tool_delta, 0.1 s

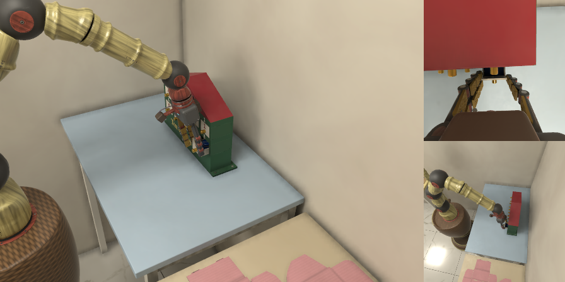R -46 769 1040, 19 98 10, 51 -1 -86, 61. Base. Camera 881, 1 59 81, 100 -1 0

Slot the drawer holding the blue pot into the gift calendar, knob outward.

R480500491500503500510 B500500500
